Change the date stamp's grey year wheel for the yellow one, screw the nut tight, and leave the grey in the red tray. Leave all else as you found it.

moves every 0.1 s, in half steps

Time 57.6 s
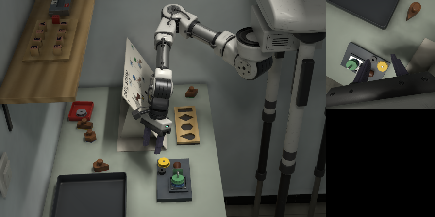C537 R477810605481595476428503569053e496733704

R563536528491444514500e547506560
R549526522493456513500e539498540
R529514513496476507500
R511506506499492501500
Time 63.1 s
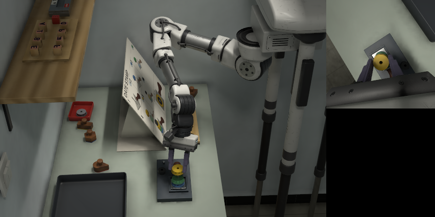C537 R498815582489593464405500530039e485738688

R500508497
R499508496
R502508493
R502508490
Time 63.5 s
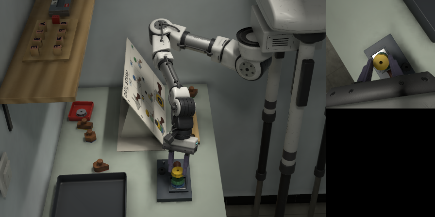C537 R498817581488593464405500530039e484739687

R500508492
R502508493
R500506497
R500506500
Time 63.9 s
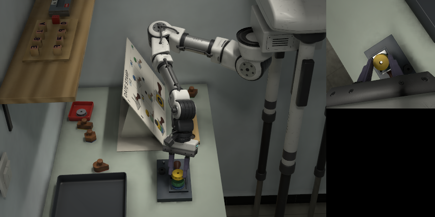C537 R498818580488593464405500530039e483741685

R500508500
R500510500
R500512500
R500512500
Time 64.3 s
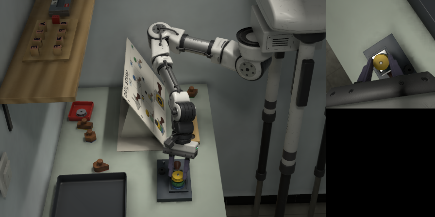C537 R498821580488593464405500530039e483742685

R500512500
R500510500
R500510500500500500511
hold
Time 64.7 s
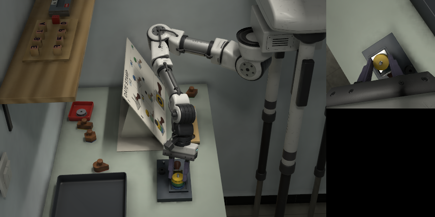C537 R498823580488593464405500530039e483744685

hold
hold
hold
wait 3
R496466504501500499492
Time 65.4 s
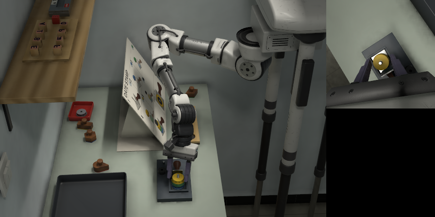C537 R498823580488593464405500530050e483744685

R488438511506502497500
R478452526516506493500
R467488540526510489500e504458496
R459508550530512488500e503466492
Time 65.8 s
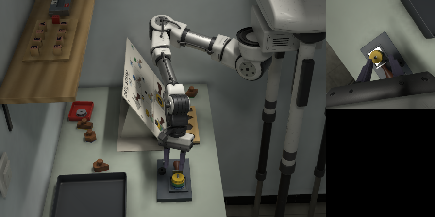C537 R493814585492596475406501534042e485734686

R457514553533512488500
R458514552531512489500
R462510545527510491500
R477506528517506495500
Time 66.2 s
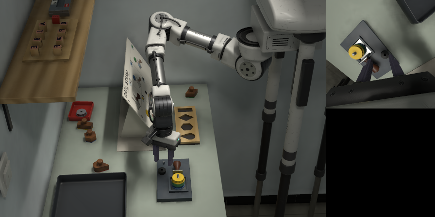C537 R485817596499600497409501542042e485730684

hold
R499500501503500500500
R500500500
hold
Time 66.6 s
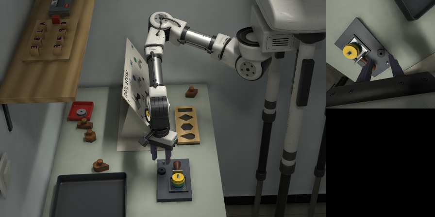C537 R484817597500600500410500543042e484730683

R500504500500500500496
R501524501
R500544503e494516494
R500550503
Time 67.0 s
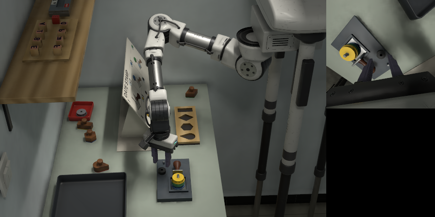C537 R484822598500600500410500543038e483732682

R500544503
R500536500
R500528500
R500516500
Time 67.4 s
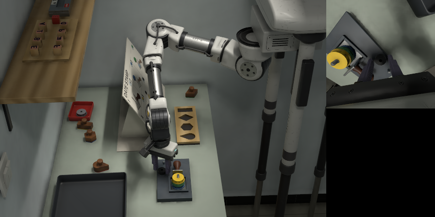C537 R484830598500600500410500543038e482737681

hold
hold
R500500500500500500478
hold
hold
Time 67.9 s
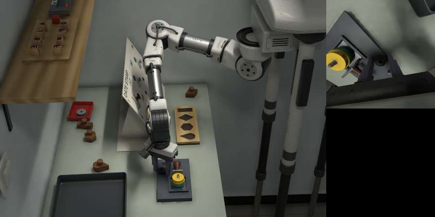C537 R484831598500600500410500543037e482737681

hold
hold
hold
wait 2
R500468500
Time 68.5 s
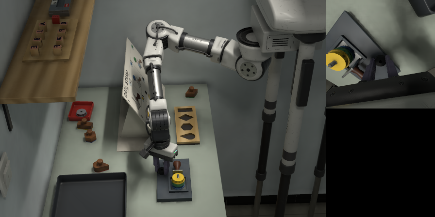C537 R484831598500600500410500543026e482737681

R501436499e510460510
R507418493e511448506
R517416483500500500500e509452494
R533434468e499468476
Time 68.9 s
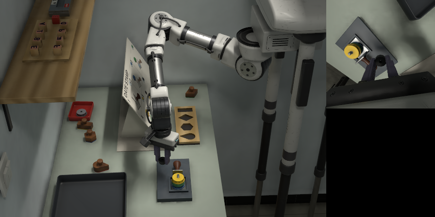C537 R485815596500600500410500543026e484728682

R548460454e491478456
R550476451
R545482457
R536486465
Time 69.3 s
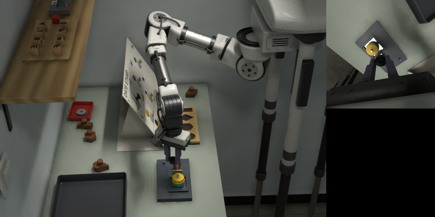C537 R495808587500600500410499543026e482725672

R529488472
R517494483
hold
hold
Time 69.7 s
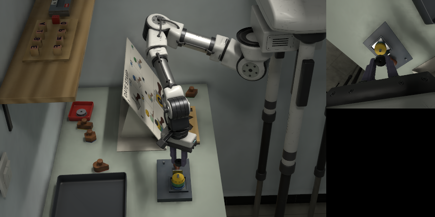C537 R499807583499600500410499543026e481724668

hold
R496520496
R493538490e492518486
R493542490e492518483
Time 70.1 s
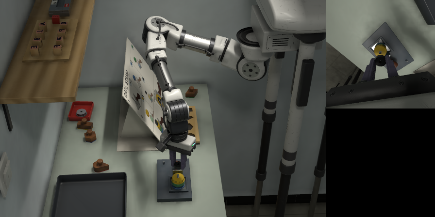C537 R498811582500600500410500543026e480727666

R497534494e495514489
R499528499e496514493
R500520500
R500512500
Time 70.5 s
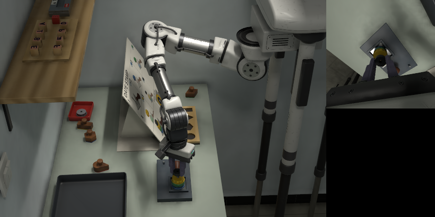C537 R498817581500600500410500543026e479730664

hold
hold
R499498499
R499496499
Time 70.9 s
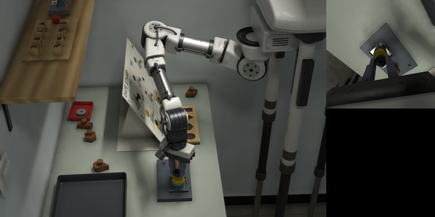C537 R498817581500600500410500543026e479730664

hold
hold
R501500499
hold
R503500500
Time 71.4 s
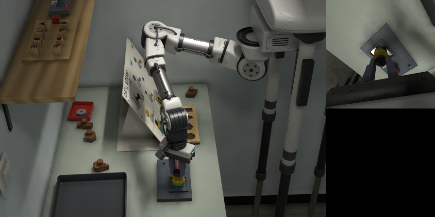C537 R498817581500600500410500543026e479730664

R501500501
R500502503
hold
R499500501
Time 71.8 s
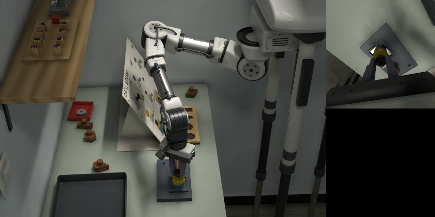C537 R498817581500600500410500543026e479730664

R497500500
hold
hold
R501502499
hold
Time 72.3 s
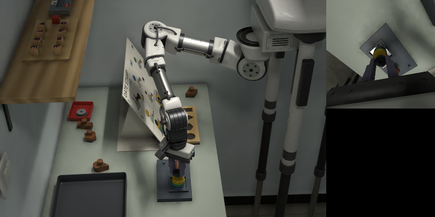C537 R498817581500600500410500543026e479730664

hold
hold
R500506500
R500510500500508500500
R500510500500544500500e500500497
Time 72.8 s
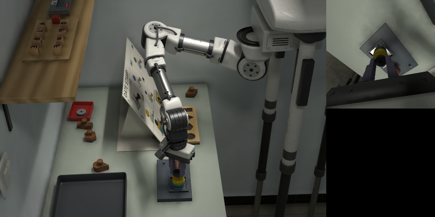C537 R498817581499600500412499548026e479730664

R500510500501584499500e500498494
R500510500500604497500e500498500
R500510500500608497500e500498497
R499510499501608499500e500498494
